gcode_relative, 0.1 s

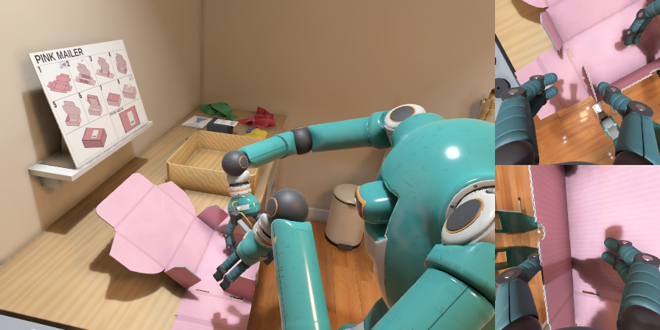R 426 -31 38, -32 34 -88, 94 -1 -35, 78, tips 0 -49 145, 12 48 147, -12 45 146. L 436 139 105, 39 -19 -90, -52 -85 -5, 61, tips 0 40 146, 12 -38 147, -12 -38 147. Base. Camera 348 684 635, 13 -89 -44, -98 -18 7

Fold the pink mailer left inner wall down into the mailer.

T1 G91 G1 X0.0 Y0.0 Z0.0 A0.0 B0.0 C0.0 S94.7
T2 G91 G1 X0.5 Y13.0 Z-1.0 A-1.0 B-4.1 C-6.2 S60.2
